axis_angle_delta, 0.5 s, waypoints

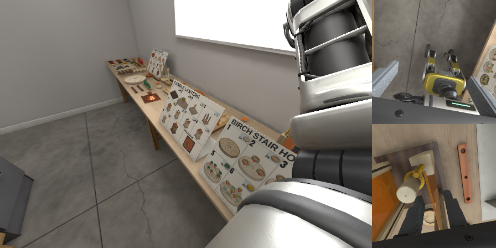R 116 -597 985, 0 0 -100, 0 100 0, 32. L 305 152 1409, 0 0 -100, 0 -100 0, 110. Base. Head -35 40. Camera 110 -49 1372, 63 -44 -64, -57 -82 0

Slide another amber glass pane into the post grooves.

right position: 1.7 0.2 7.9; rotation: -0.05 -0.97 -0.22 0.1
